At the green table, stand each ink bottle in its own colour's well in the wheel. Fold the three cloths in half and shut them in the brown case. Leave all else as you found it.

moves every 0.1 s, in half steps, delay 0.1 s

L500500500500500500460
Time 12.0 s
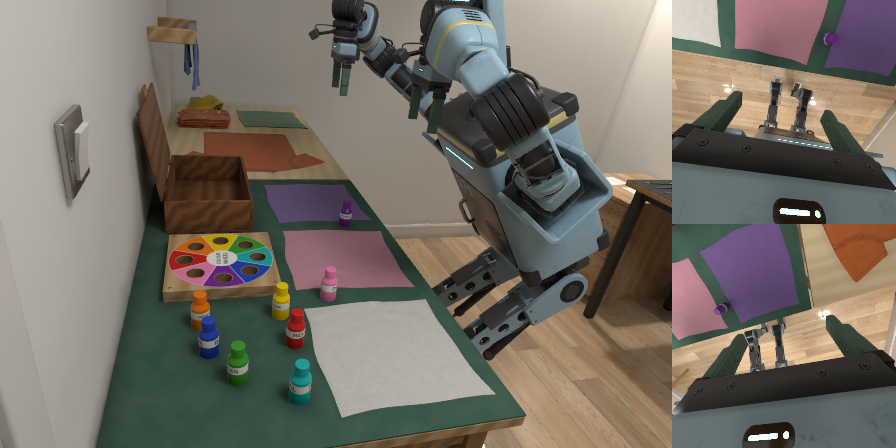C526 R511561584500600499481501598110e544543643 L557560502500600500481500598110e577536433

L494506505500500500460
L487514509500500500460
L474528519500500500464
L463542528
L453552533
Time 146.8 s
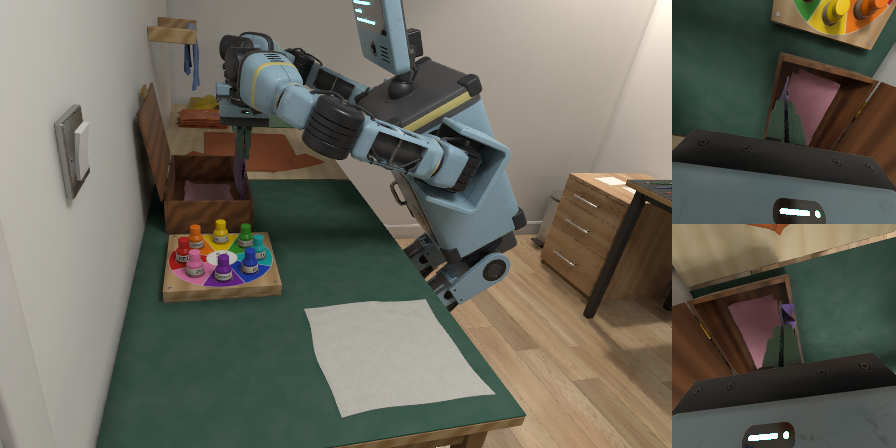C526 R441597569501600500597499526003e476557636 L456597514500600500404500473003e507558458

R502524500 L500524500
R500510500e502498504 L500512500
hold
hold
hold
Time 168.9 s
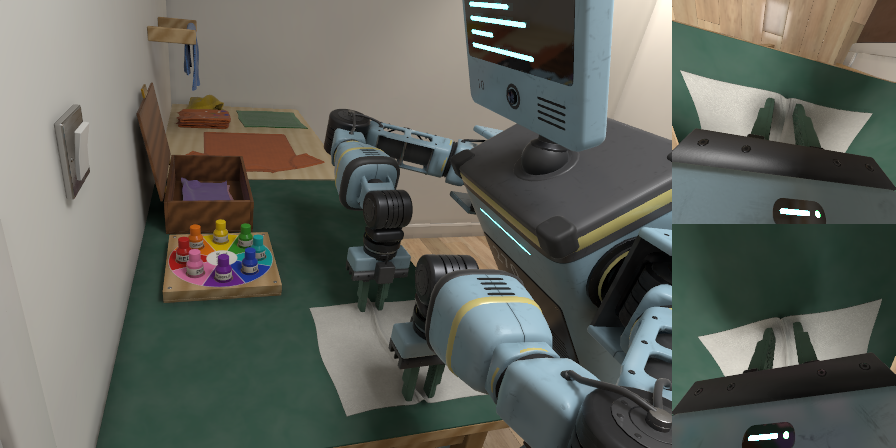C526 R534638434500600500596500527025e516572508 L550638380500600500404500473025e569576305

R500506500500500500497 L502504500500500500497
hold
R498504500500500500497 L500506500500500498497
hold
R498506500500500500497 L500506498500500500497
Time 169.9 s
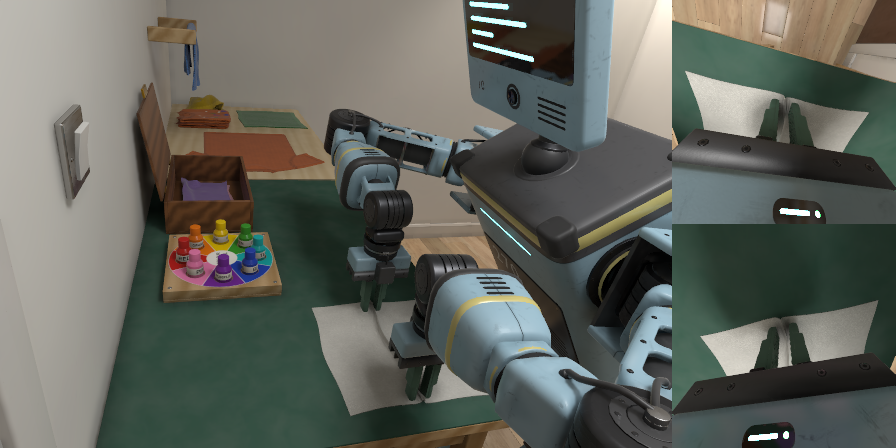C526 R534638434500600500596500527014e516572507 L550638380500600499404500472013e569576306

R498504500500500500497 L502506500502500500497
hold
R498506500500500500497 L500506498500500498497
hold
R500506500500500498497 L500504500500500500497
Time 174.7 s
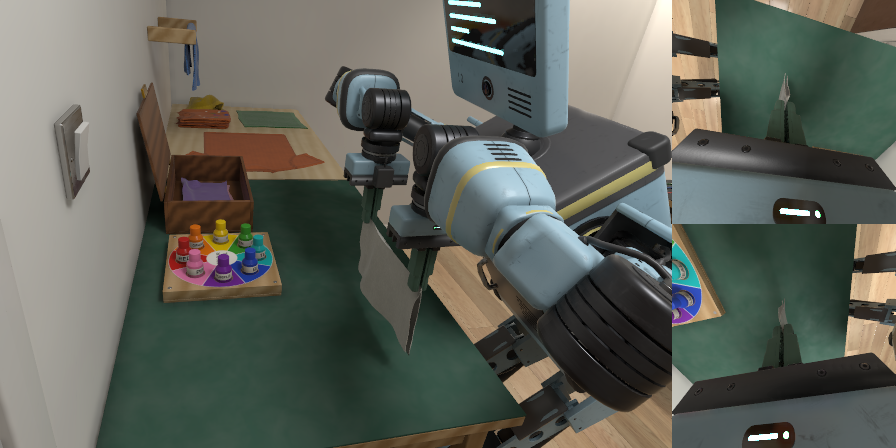C526 R528597452500600500596500527003e515551529 L543597397500600500404500472003e566556327

B504469500
B504467500
B505465500
B505464499
B505463499
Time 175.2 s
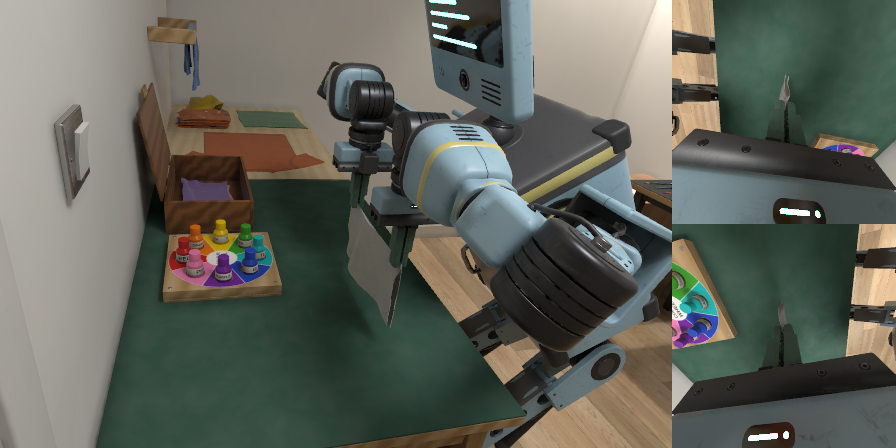C526 R522597469500600500596500527003e509551547 L537597415500600500404500472003e560556344

B505462500
B505461500
B505461500
B506461500
B506461500
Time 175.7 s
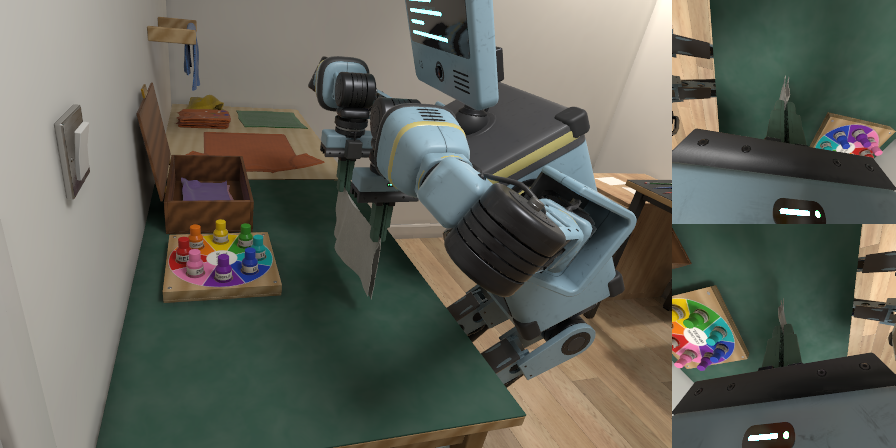C526 R515597490500600500596500527003e502551567 L531597435500600500404500473003e553556365

B505461500
B505461500
B505462500
B505462500
B505463500
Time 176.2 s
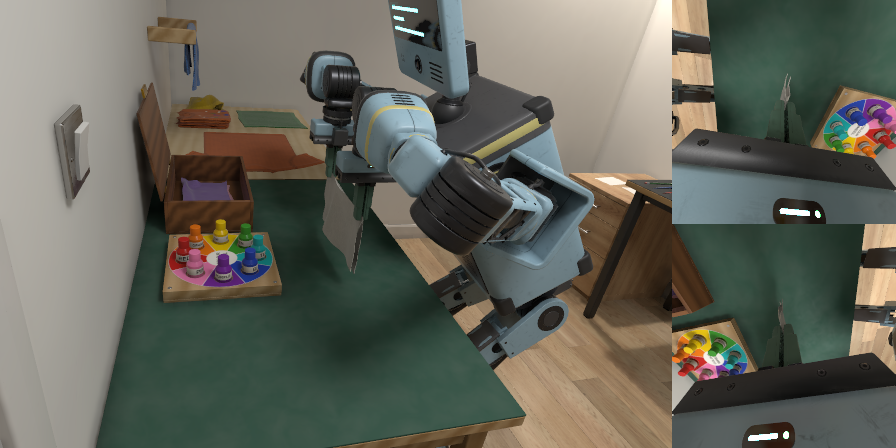C526 R508597510500600500596500527003e495551588 L524597456500600500404500473003e546556385

B505465500
B505466500
B504467499
B504469499
B504471500
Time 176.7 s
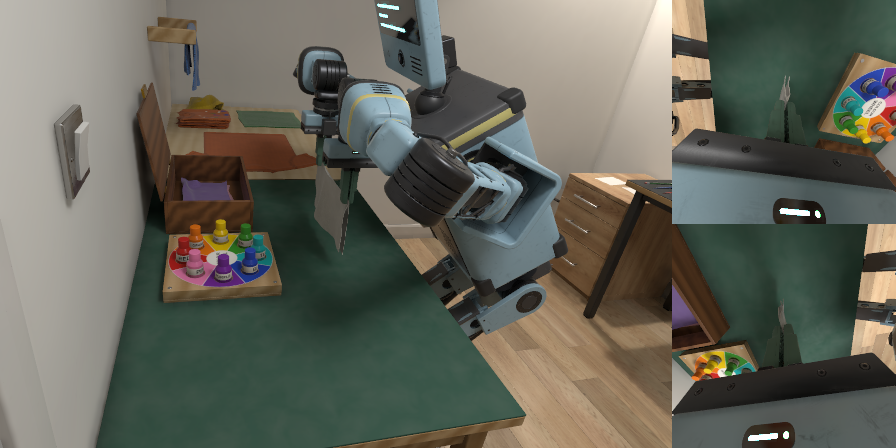C526 R502597529500600500596500527003e489551605 L517597474500600500404500473003e540556403

B504473500
B503475500
B503477500
B503480500
B503482500
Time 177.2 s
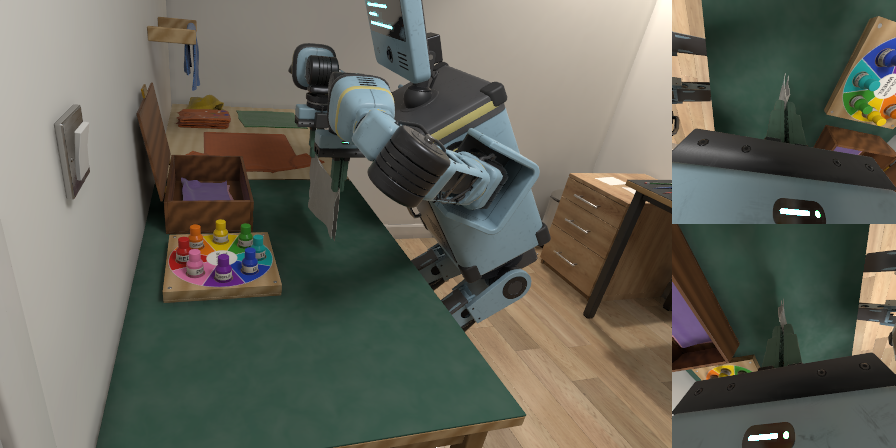C526 R498597542500600500596500527003e485551618 L513597487500600500404500473003e535556416

B502485500
B502487500
B501490500
B501493500
B501496500
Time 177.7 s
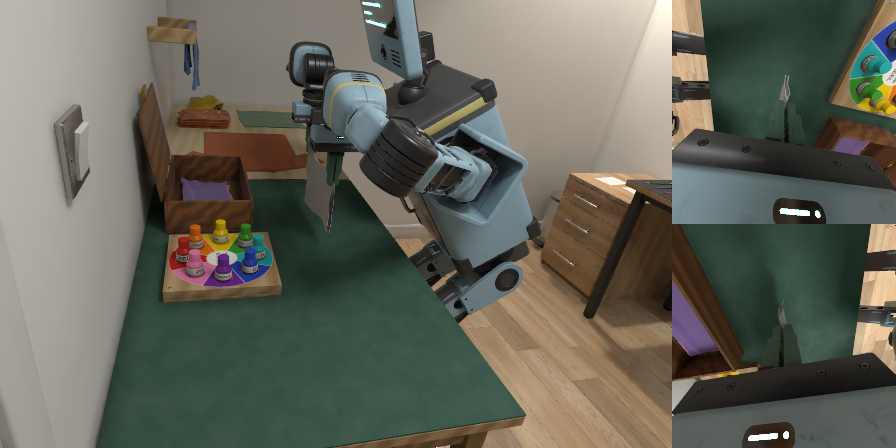C526 R495597549500600500596500527003e483551625 L510597494500600500404500473003e533556422

hold
hold
hold
hold
hold
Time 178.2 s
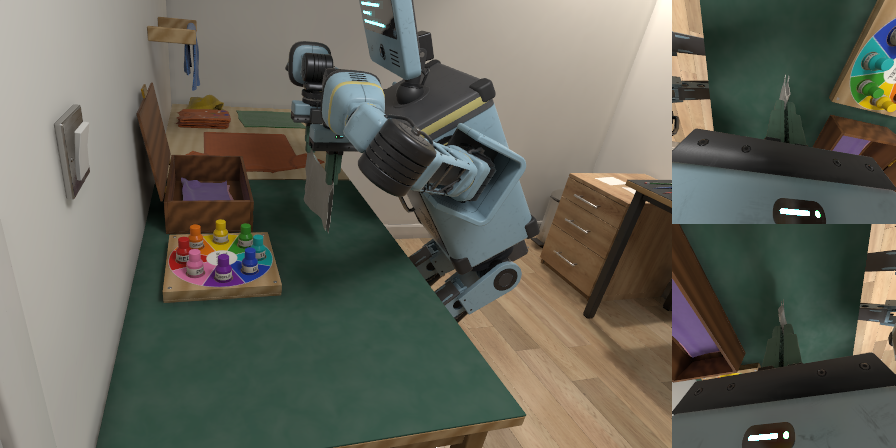C526 R495597549500600500596500527003e483551625 L510597495500600500404500473003e533556422

R493496507 L493496507
R485492512 L485492512
R474486521 L474486521
R463482530 L463482530
R458478537 L455478535
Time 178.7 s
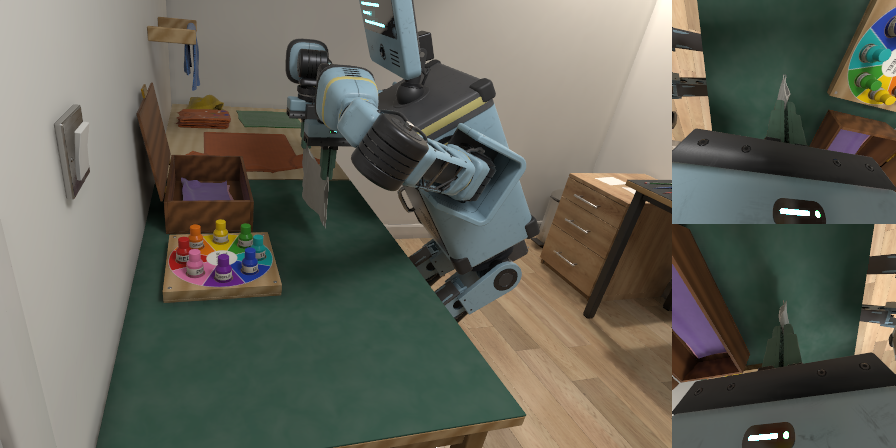C526 R489594554500600500596500527003e483552629 L505594499501600500404501473003e528554427

R454478537 L454478537
R454476537 L454476537
R454476537 L454476537500502502500
R454476537500502502500 L454476537
R454478537 L454476537e477482547
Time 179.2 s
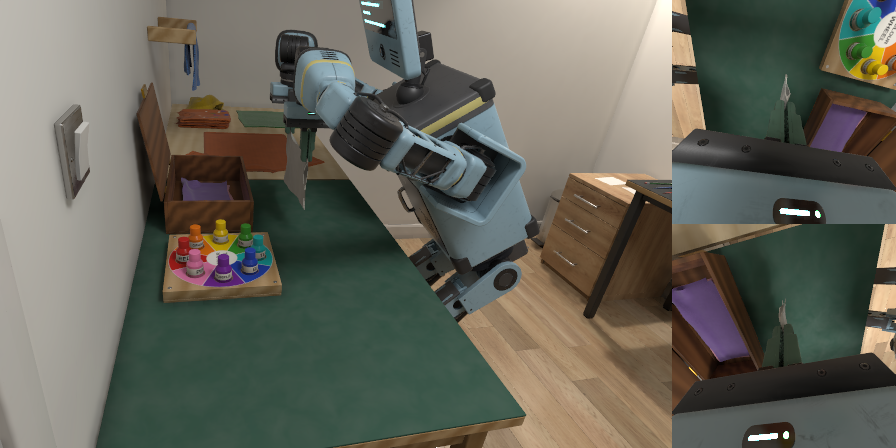C526 R477588564500600500596500527003e486553637 L492588509500600500404500474003e519551439

R454476537 L452476537e479480548
R453476535 L452478537
R449480531502500500500 L449480531
R444484524e502494498 L444482522
R439488510 L439488510
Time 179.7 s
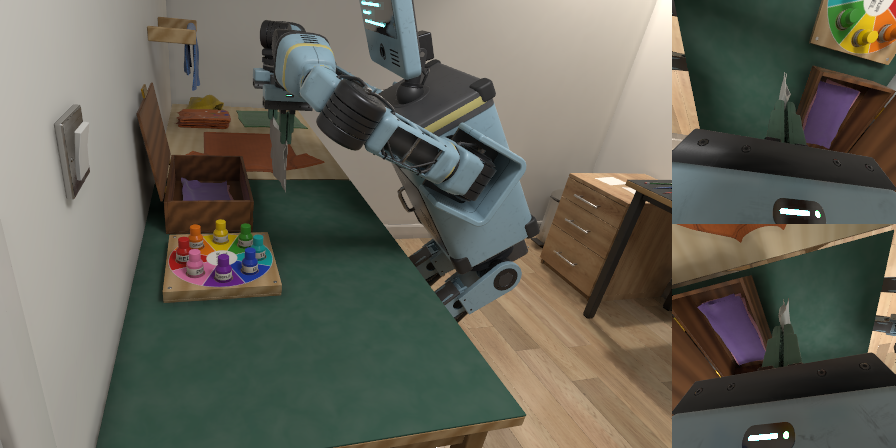C526 R463582573500600500596500526003e487552640 L477582518501600500404501474003e513547452

R438492500e496486478 L436492503
R437498492e497478472 L435498493498500502500
R438502488 L438504488
R444518486 L444518486
R452534487 L452534487
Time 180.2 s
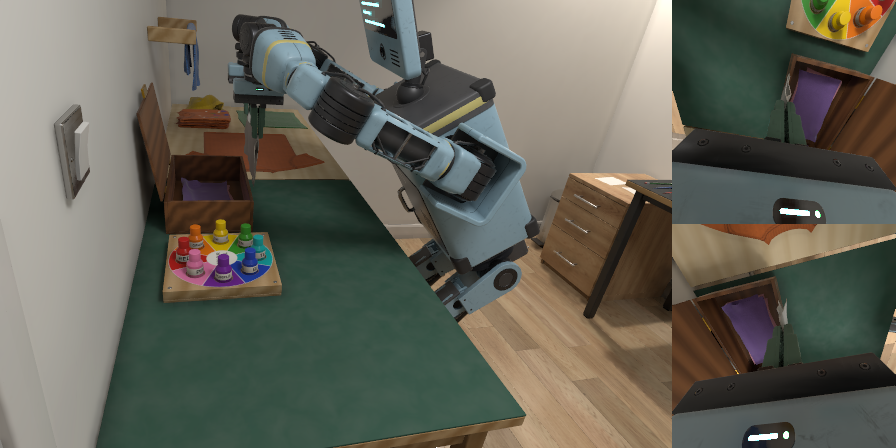C526 R446582570500600500596500526003e485550632 L461582516500600500404500474003e509549460

R467548491 L467548491
R483556496 L483556496
R496556498 L496554498
R500548500 L500546500
R500532500 L502532500
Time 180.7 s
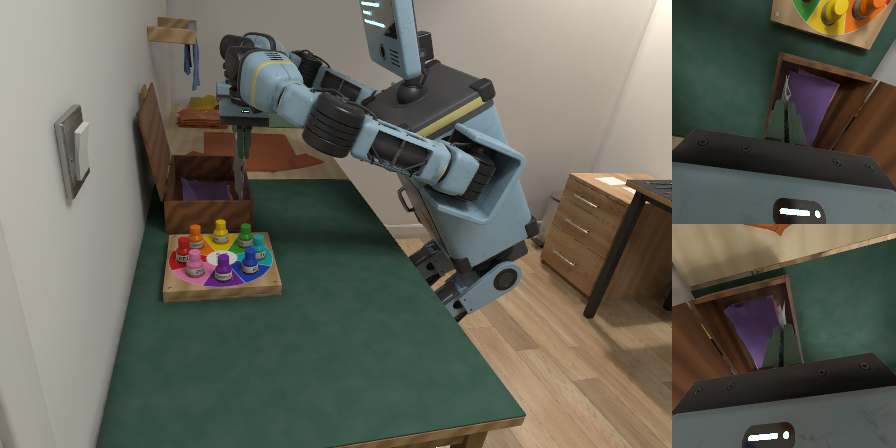C526 R441596569500600500596500526003e482557632 L456596514500600500404500474003e507556459

R500520500 L500522500
L500510500
hold
hold
R498504500 L498502500
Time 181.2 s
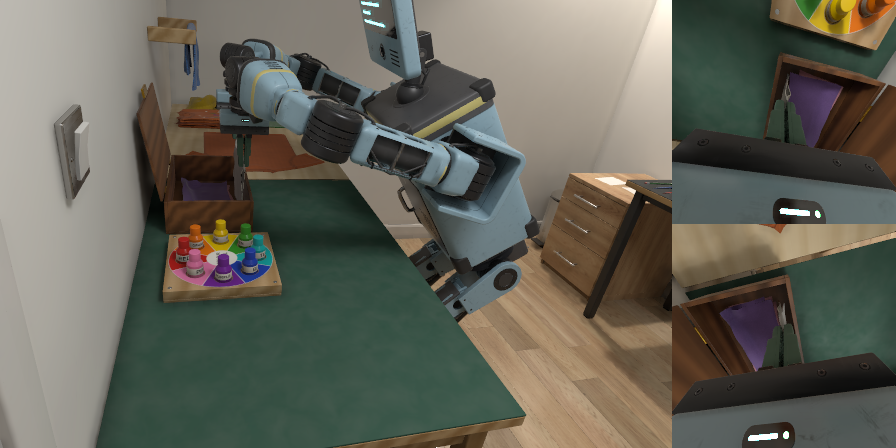C526 R441599569500600500596500526003e482558632 L456599514500600500404500473003e507558458

R494508499 L494508499
R490514497 L490514497
R485518495498500502500 L485518495500500502500
R483522496 L483522496
R481522496500500502500 L481522496500500504500
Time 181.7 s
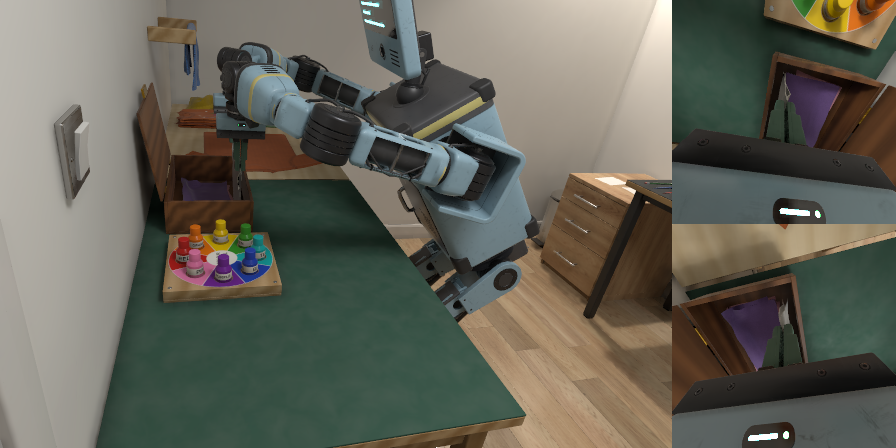C526 R438603568499600499596501526003e481561631 L453603514499600500404499473003e506560459

R481524496500500504500 L479522496
R481524494 L479522496498500502500
R479522494498500502500 L479524496498500502500
R479522494498500504500 L479522494498502504500
R479522496 L479522494
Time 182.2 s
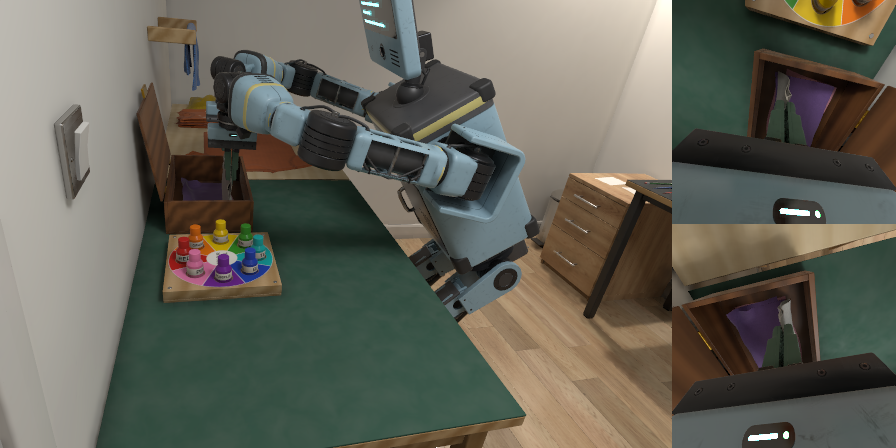C526 R433609567496600499596504526003e480564629 L447609512497600499403496474003e505563460

R479520494498500502500 L479522494500500504500
R479522494498500504500 L479522494
R479522494 L479520494498500504500
R479522494500500502500 L479520496498500504500
R479520496498500504500 L479522496
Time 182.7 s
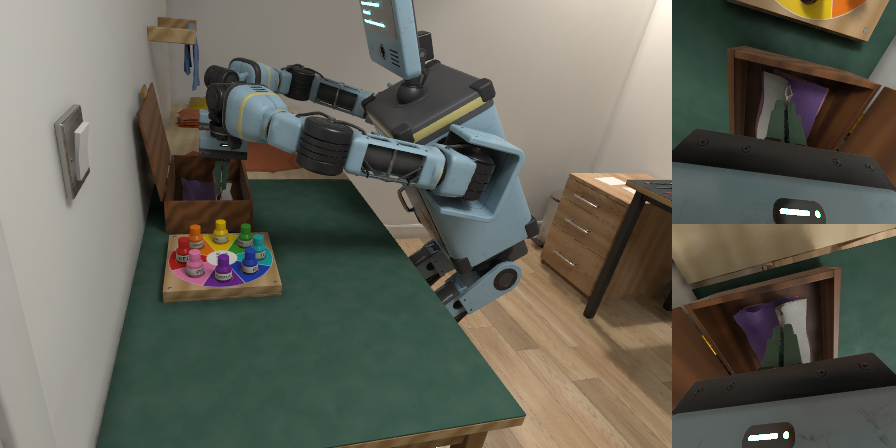C526 R427615565494600498596506526003e478567625 L442615511493600498404493474003e504566462

R479522496498500504500 L479522494500500504500
R479522494e497506486 L479520494498500504500
R479522494500500504500e494504483 L479520494498500504500
R477518494 L477522494
R479520494498500504500 L477522494498500504500
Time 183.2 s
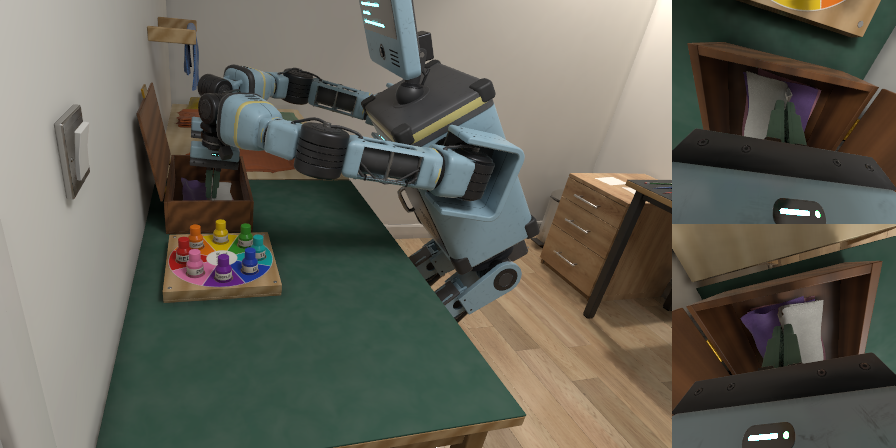C526 R421621564491600498596509526003e477569622 L436621509491600498404491474003e503570464

R477522494498500504500 L477522494498500504500
R477522494498500504500 L479520494498500504500
R479520494498500504500 L478520496500500504500
R477518494498500504500 L477520494500500504500
R477518494498500504500 L477518494498500504500
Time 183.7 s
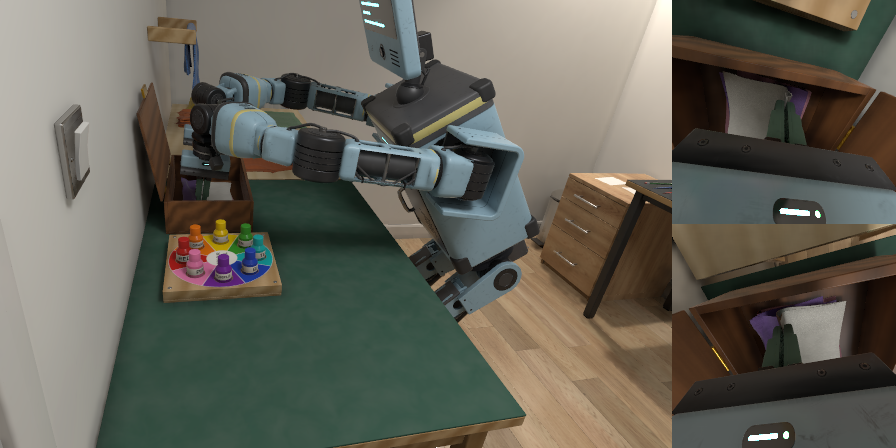C526 R415626562487599496596513526003e476572618 L430627507488599497404487474003e502573467

R479518494498500504500 L479516494498500504500
R483514496500500504500 L483514496498500504500
R490510497 L488510497
R494506497 L492506499500500502500
hold
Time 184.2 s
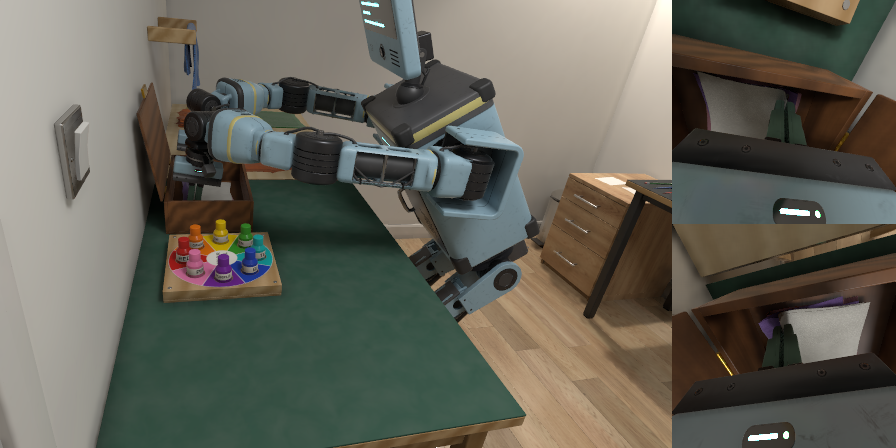C526 R411630561485599496595515526003e476575615 L426630506485599496405484474003e501575470

R498500500
hold
hold
R498500500498500502513 L498500498500500502513
R494500499 L494500499
R492500499498500504500 L492500497498500504500
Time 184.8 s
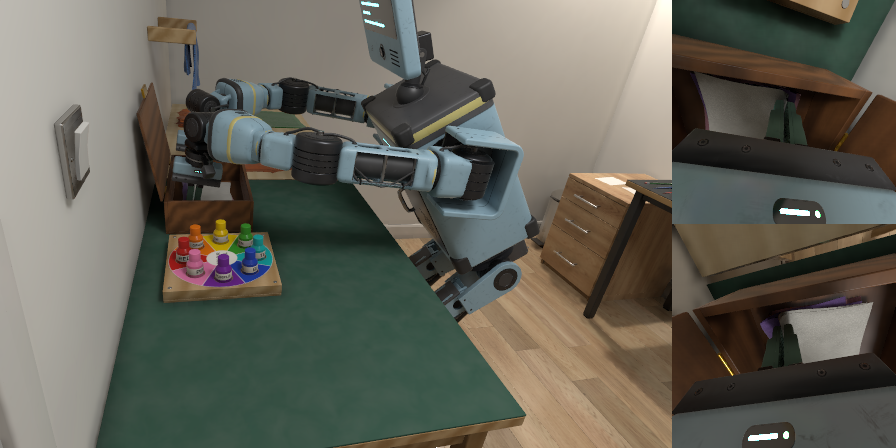C526 R410630561484599495595517526015e476575615 L425630506484599496405483474016e501575470

R490500497499500506500 L490500497499500506500
R488500497499500506500 L488498497499500506500
R487500495499500506500 L486500497499500506500
R487500495499500506500 L486500497497500506500
R488502497499500506500 L488500497499500506500
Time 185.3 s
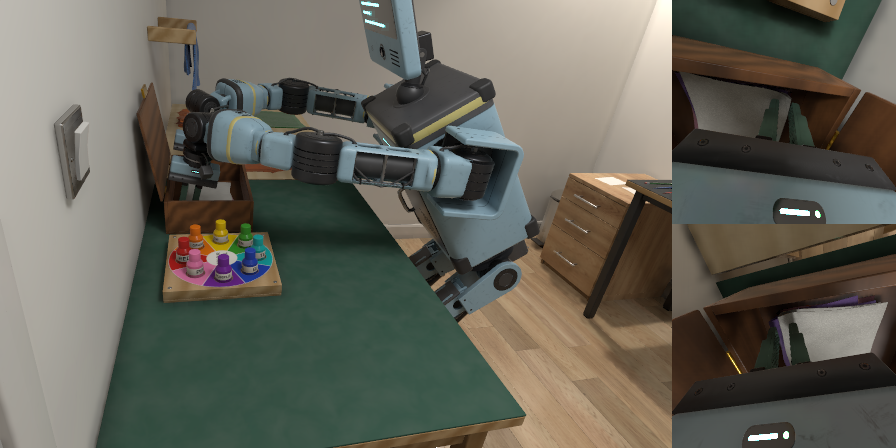C526 R407630560479598494594522525016e476575614 L422630505479598494406478474016e501575471

R490500499498500504500 L492500499
R494500499498500504500 L496500498498500504500
L498500500
L498500500500500500500
L500500500
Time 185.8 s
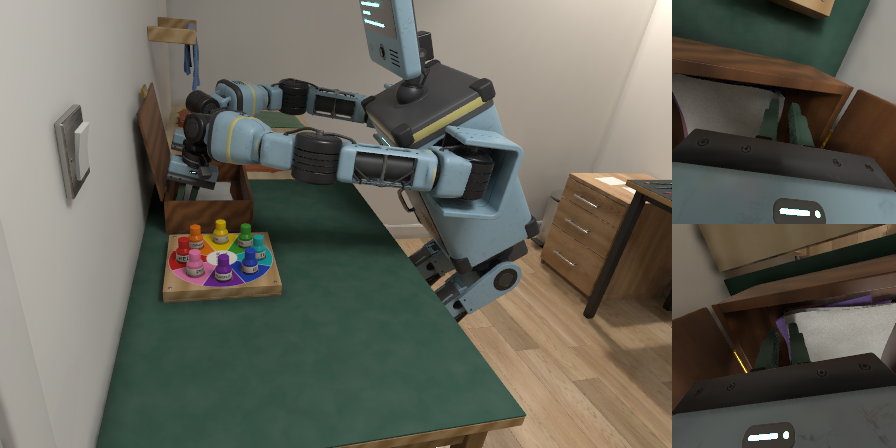C526 R406630559476597493593525525016e476575615 L420630505475597493407475475016e501575470

hold
R500498500 L500498500
R502486502502500498500 L502486500
R506470501502500496500 L506470501502500496500
R510450501501500494500 L510450501501500494500
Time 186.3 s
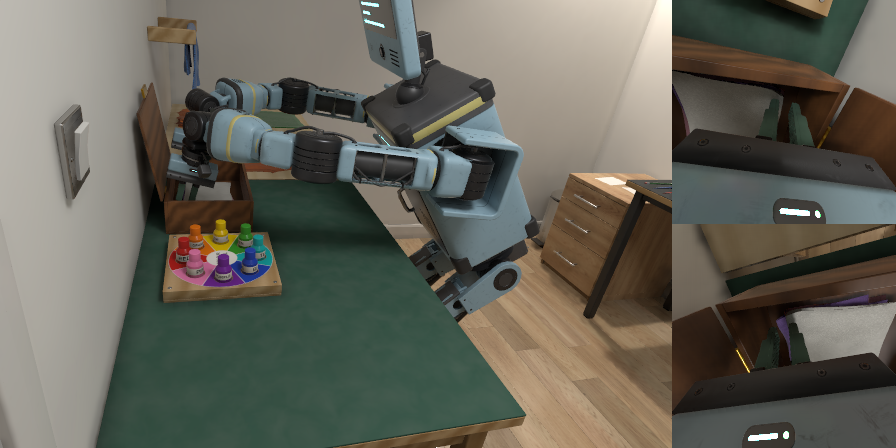C526 R406627560477597494594524525016e476574614 L421627505477597494406476474016e501574470

R514432503503500492500 L515434505501500492500
R517418504503500492500 L519420504503500490500
R516414502503496492500 L524418502503500490500
R516422500508490499500 L538432494503500490500
R514434497513484511500 L553454490503500490500e514464458
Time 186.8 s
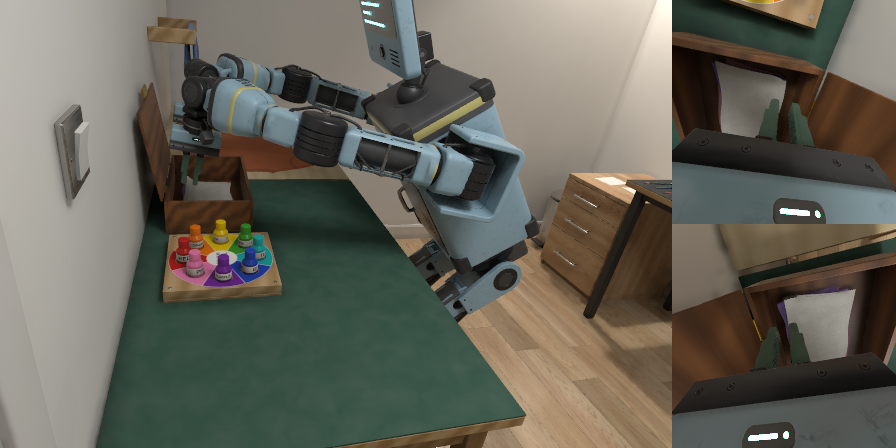C526 R410606560483598497594518530016e477563612 L428607505486599497404485474016e502564470

R511450493516478516500 L561474486501500492500e516472444
R509462493516476518500 L563488483501500494500e518486438
R507468491516476520500 L561494484501500494500e516498442
R507468491516478520500 L559496484501500494500e519494448
R509468489514478521500 L559494486501500494500e519496452
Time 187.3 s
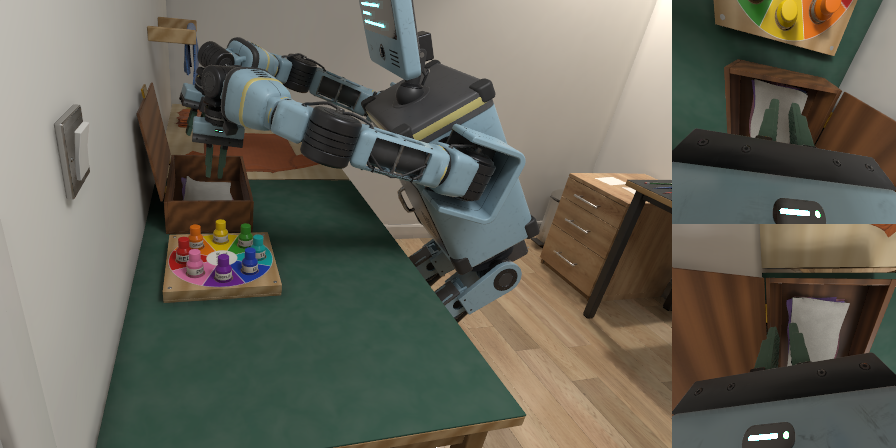C526 R413595558464593506581528552016e479556614 L444603502491600498404491474016e508559454

R509468489514476521500 L561494486501498494500e519500454
R507466489514476521500 L561496484501498494500e522496456
R507468489514476521500 L561496484501500494500
R507468489516476520500 L559494484501500494500
R507466487516478520500 L559492486501500494500
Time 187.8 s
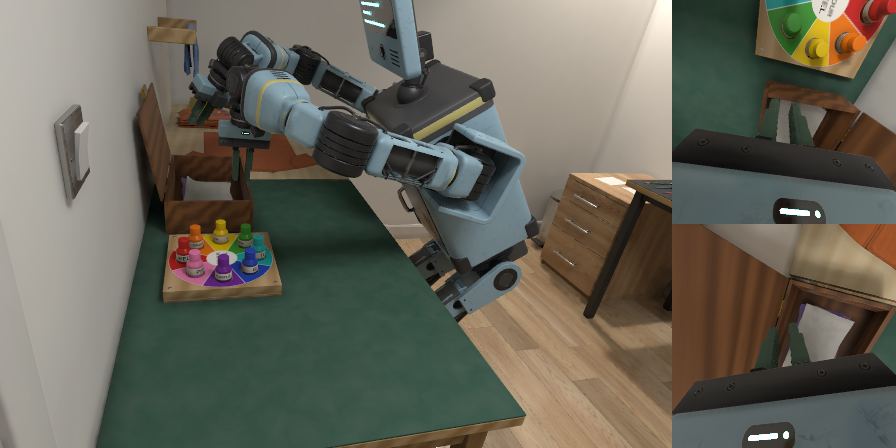C526 R415586555445583508560533573016e482550618 L461601498496600499404496474016e514559442

R505466485514478521500e511476505 L557494484501500494500
R500468484514476521500e511476505 L555494484501500494500
R496470482516476520500 L552494483
R492472477514476519500 L552494483502500498500
R489472473514476519500 L550496483
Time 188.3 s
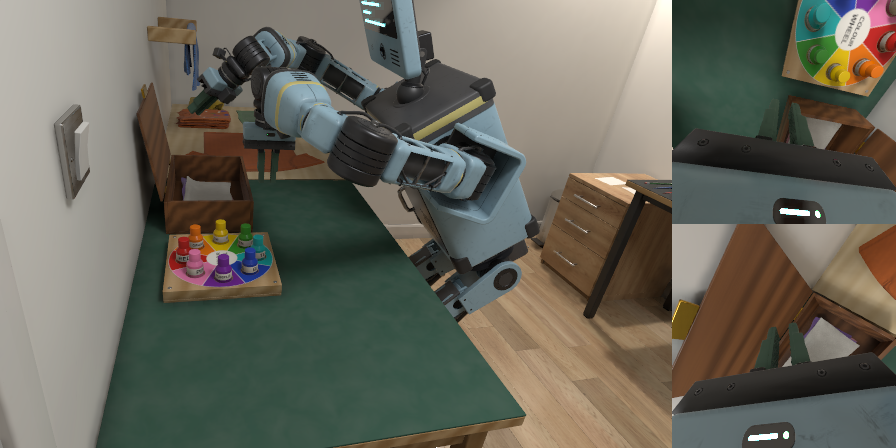C526 R415577550428570504536532588016e484545618 L476599493499600500404499474016e522558432

R485472473514476521500 L547496483
R483474472514476523500 L544496481
R483474472516478520500 L546494481
R485472469516478520500 L546494481
R485472471514476521500 L546496481e532492475
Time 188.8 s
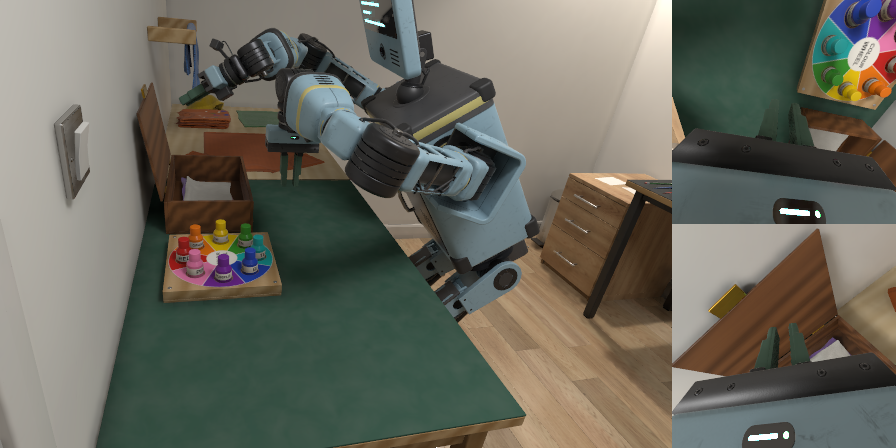C526 R411569542416554496510523597016e485543616 L489598488499600500404499474016e529559424

R485474471514476521500 L547496483
R485472471514476521500 L547494483500500498500
R485472469514476521500 L544494481
R487474469514478521500 L544494481
R489478473514480519500 L541496484
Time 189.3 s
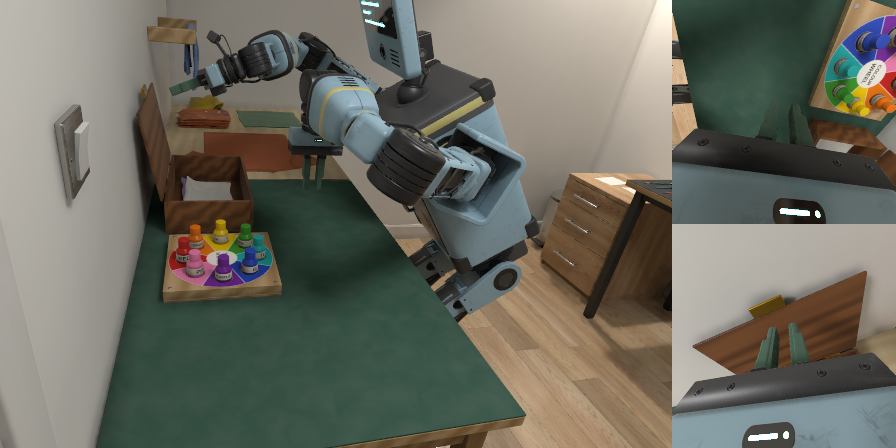C526 R407562534409538482485508598016e485542615 L502597484500600500404500474016e538558418

R490482477512482515500 L533498487
R492486485507488509500 L523498492
R495492490505492506500 L514498495
R498496496502496504500 L508498497
hold
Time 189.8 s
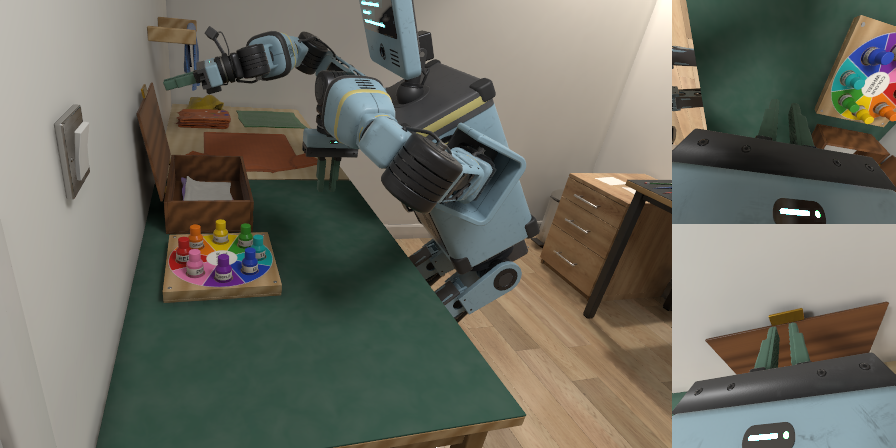C526 R405558530408531475474500597016e485542615 L508596481500600500403500474016e543558415

hold
hold
R498500502500500500540
R492500503500500500540
R488500503500500500540
R490502499500500500540
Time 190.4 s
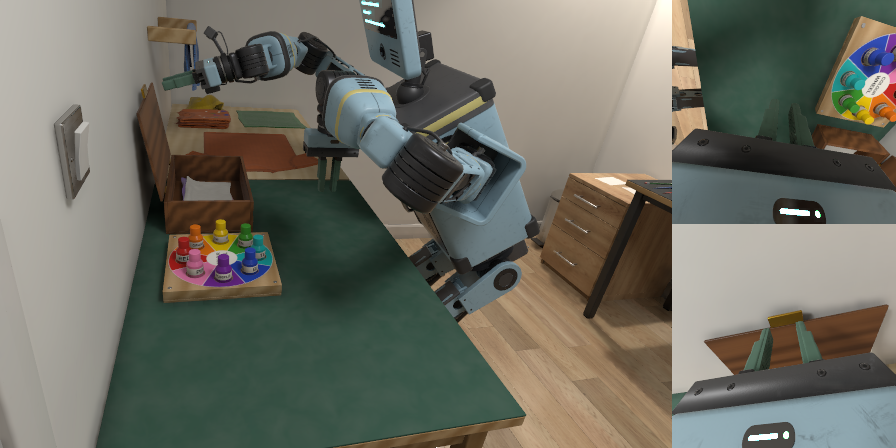C526 R404558531408531475474500596048e485542615 L508596481500600500403500474016e543558415

R490502497500500500532
R490504497
R490504499
R490502497
R490502497
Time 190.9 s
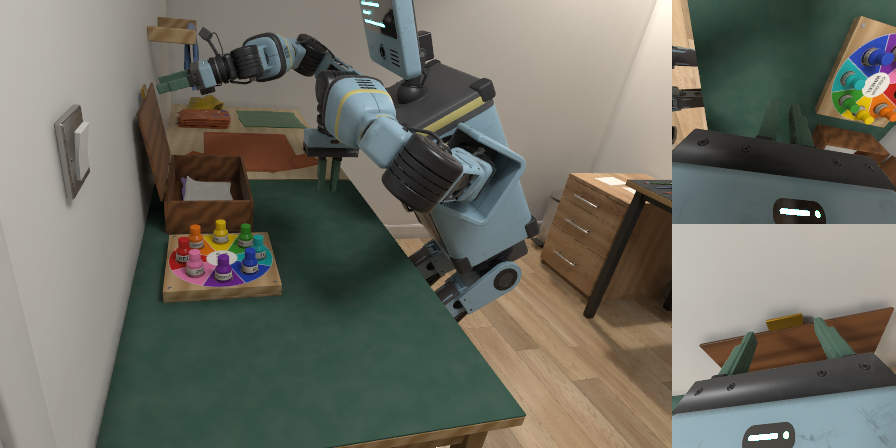C526 R401559530408531475474500596080e484543613 L508596481500600500403500474016e542558415

R492504497
R490504497
R490504497
R490504497
R490504497
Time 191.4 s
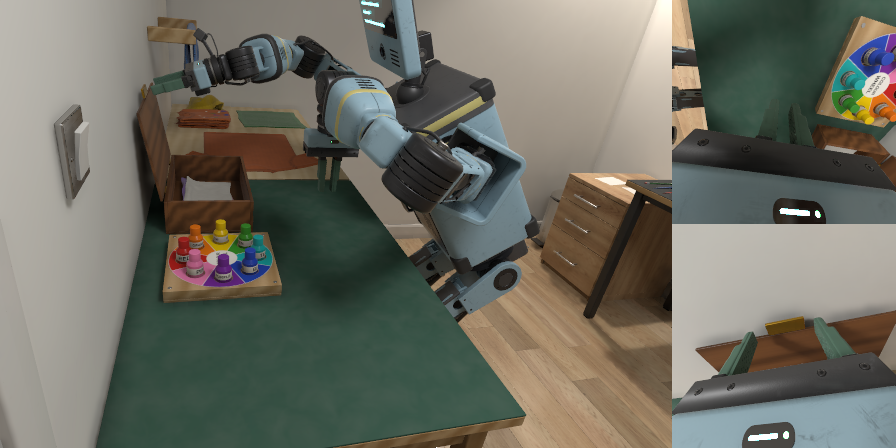C526 R398560529408531475474500596080e483545611 L508596481500600500403500474016e542558415

R490504499
R490504497
R490502497
R490502497
R490504497
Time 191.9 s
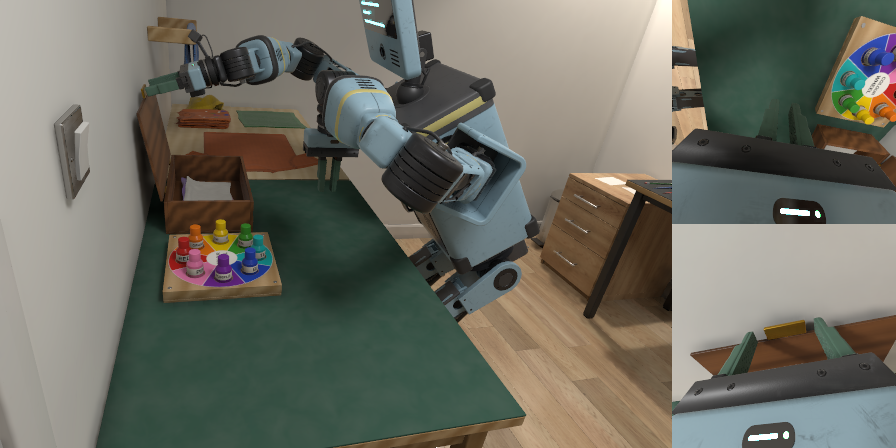C526 R395561529408531475474500596080e483546609 L508596481500600500403500474016e542558415

R492504497
R492504499
R492502499
R494502499
R494502499
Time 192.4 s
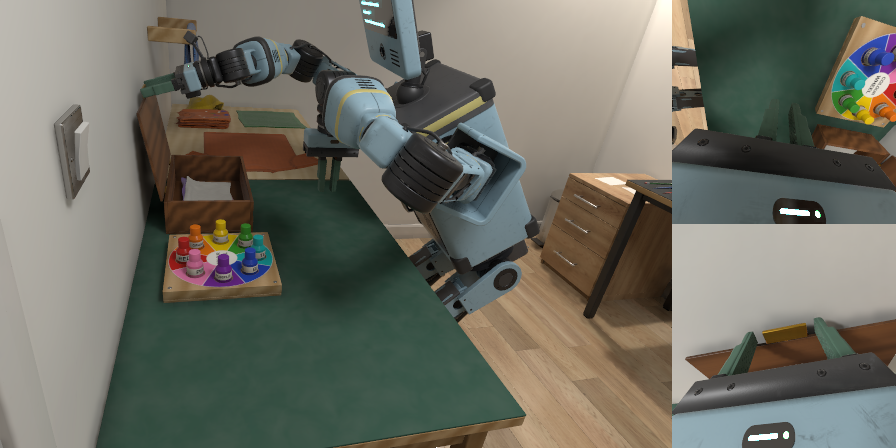C526 R393562528408531475474500597080e482547608 L508596481500600500403500474016e542558415

R496502498
R498500498
hold
R500500500
hold
R500500500500500500460
R498500502500500500460
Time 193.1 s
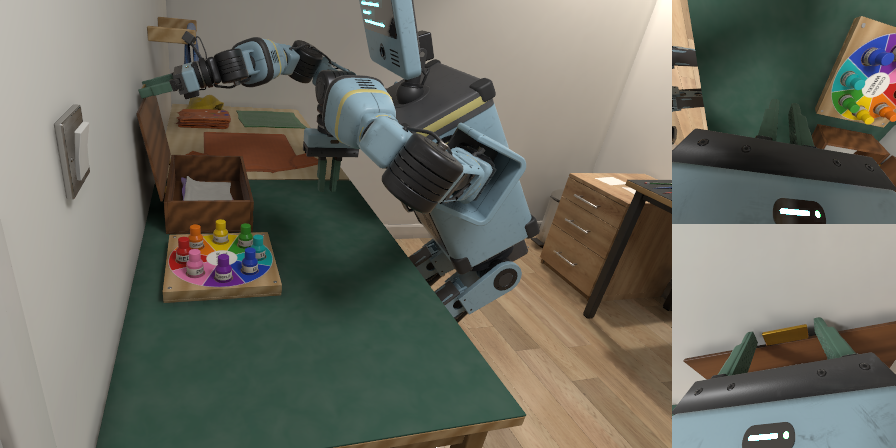C526 R392562528408531475474500596080e482547607 L508596481500600500403500474016e542558415

R498500502500500500460
R500500502500500500460
R500500502500500500490
R500500502500500500490
R500500502500500500490
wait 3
R502500502
R506500503
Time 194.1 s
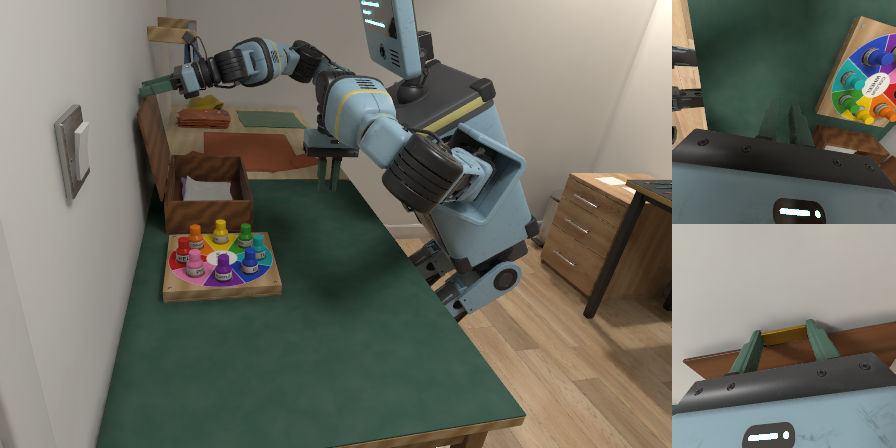C526 R392562528408531475474500596060e482547608 L508596481500600500403500474016e543558415

R513498505
R517498506
R521498508
R525496507
R529498509
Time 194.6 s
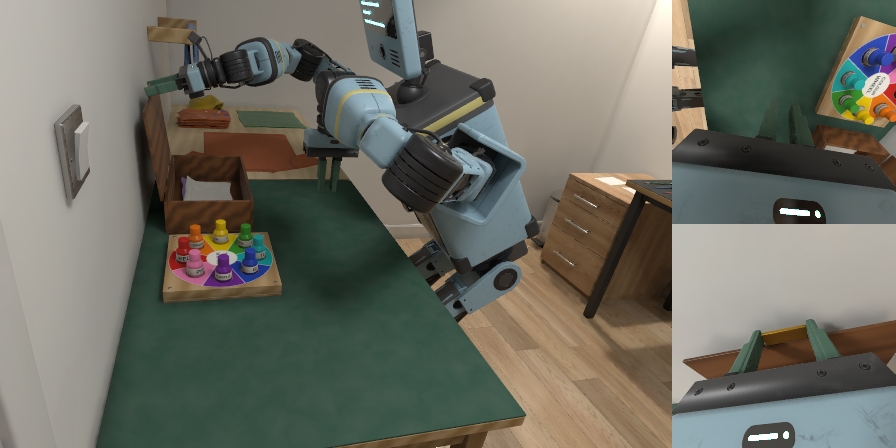C526 R396562529408530476475500597060e483546611 L508596481500600500403500474016e543558415

R533498511
R537498510e510482523
R537500512
R539502512
R537502512
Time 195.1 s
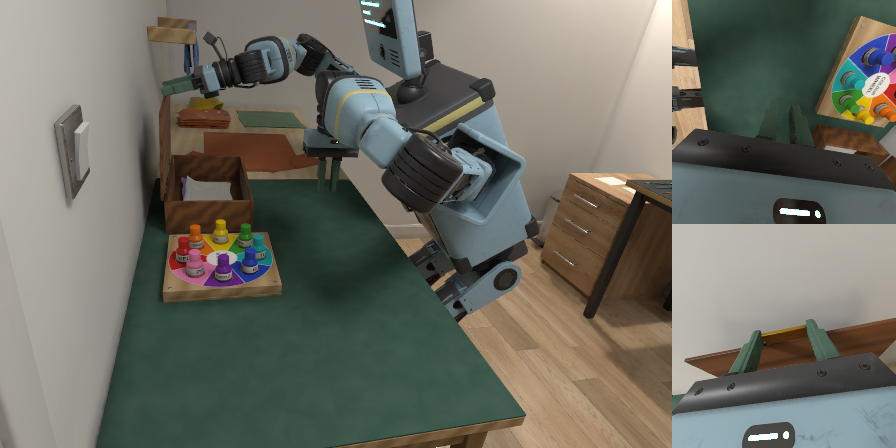C526 R406561532408530475474501597060e485543617 L508596481500600500403500474016e543558415

R537504510
R537506510
R539508510
R539510510
R537510510
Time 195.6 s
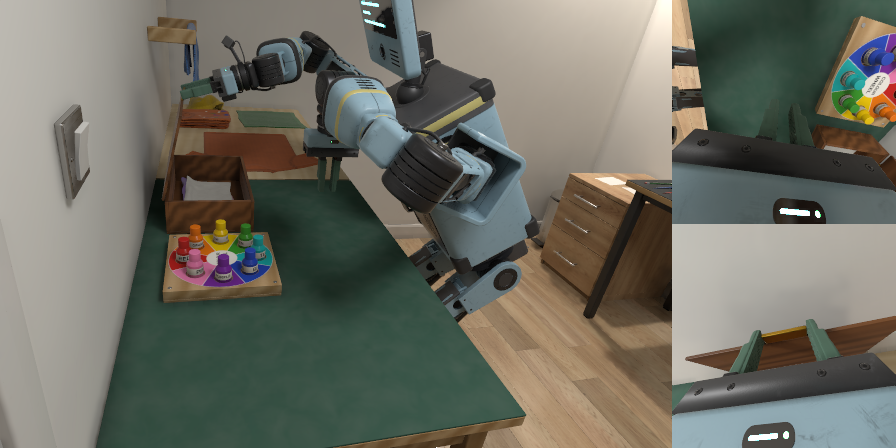C526 R416563534408530475474501597060e486541622 L508596481500600500403500474016e542558415

R537512510e502506518
R535514510e496516519
R535514508e498512516
R533514509
R533516507
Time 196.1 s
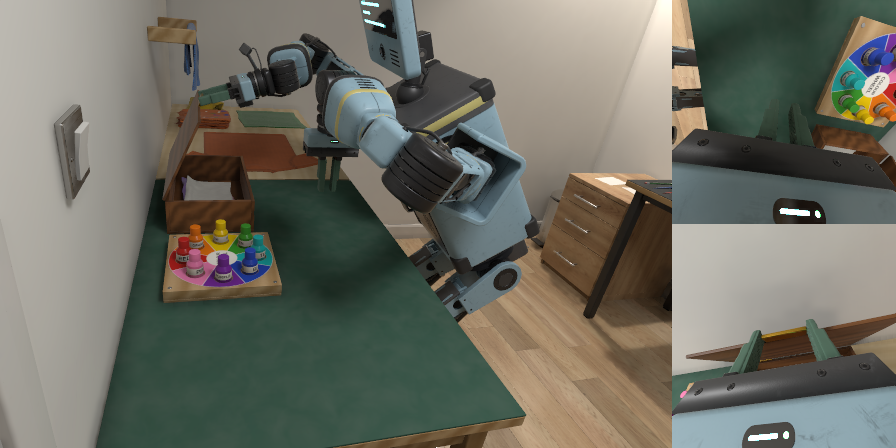C526 R425567537408530475474500597060e486544627 L507596481500600500403500474016e542559415

R527514507 L500500500
R523514506
R517510504
R512508503
hold
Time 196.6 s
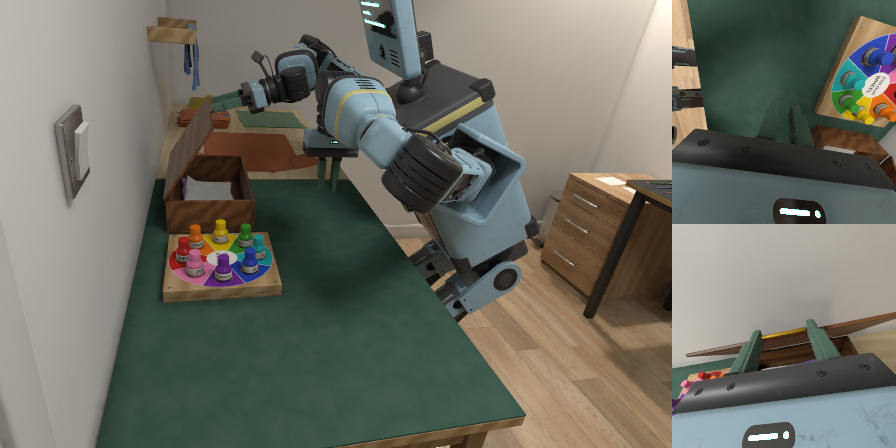C526 R431570539408530475474500597060e486544628 L507596481500600500403500474016e542559415

hold
hold
R500500500502500498508
hold
hold
